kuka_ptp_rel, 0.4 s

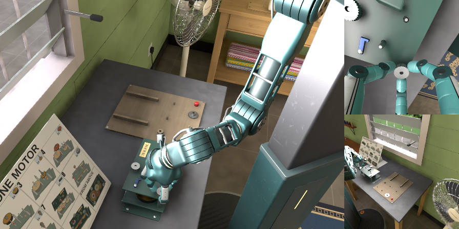R joints -114 9 106 -38 -97 -120, -10 378 97, 0 0 -100, -72 -69 0, 25, tips 0 -21 152, 18 10 152, -18 10 152. Torso joints 739. Base. Camera -456 617 892, 63 -34 -70, -40 -91 9

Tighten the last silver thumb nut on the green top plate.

PTP_REL {A1 6.41, A2 -5.33, A3 6.64, A4 23.64, A5 17.10, A6 -39.30}
GRIP(23.5)
SET_thumb({thumb_x 0.0, thumb_y 2.6, thumb_z 1.0})
SET_index({index_x -0.3, index_y -0.7, index_z 1.0})
SET_middle({middle_x 1.3, middle_y -0.9, middle_z 1.0})
